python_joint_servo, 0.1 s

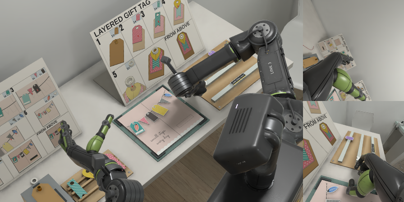R joints 110 56 -129 112 -117 95 -3, 459 -402 39, 40 -11 -91, -35 -94 -4, 19, tips 17 23 107, 17 71 108, 7 44 74, -10 41 66, -21 39 59. L joints 75 43 -19 138 56 -91 149, 417 130 456, 51 -86 5, -83 -48 27, 96, tips 15 12 123, 21 -106 124, 4 -106 125, -13 -107 122, -28 -104 102. Torso joints 331. Base. Camera -157 639 1389, 39 -52 -76, -84 -55 -5
right.servo_j([1.919, 0.979, -2.254, 1.958, -2.048, 1.661, -0.059])
right.gripper.move(0.019)
right.move_thumb(0.017, 0.023, 0.107)
right.move_index(0.017, 0.071, 0.108)
right.move_middle(0.007, 0.044, 0.074)
right.move_ring(-0.010, 0.041, 0.066)
right.move_little(-0.021, 0.039, 0.059)
left.servo_j([1.310, 0.757, -0.324, 2.408, 0.972, -1.593, 2.596])
left.gripper.move(0.096)
left.move_thumb(0.015, 0.012, 0.123)
left.move_index(0.021, -0.106, 0.124)
left.move_middle(0.004, -0.106, 0.125)
left.move_ring(-0.013, -0.107, 0.122)
left.move_little(-0.028, -0.104, 0.102)
torso.move(0.331)
base.move(0.000, 0.000, 0.000)

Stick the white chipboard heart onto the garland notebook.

right.servo_j([1.892, 1.167, -2.225, 2.017, -2.232, 1.647, -0.224])
right.move_ring(-0.010, 0.041, 0.065)
right.move_little(-0.021, 0.039, 0.060)
left.servo_j([1.313, 0.756, -0.326, 2.406, 0.972, -1.594, 2.596])
torso.move(0.330)
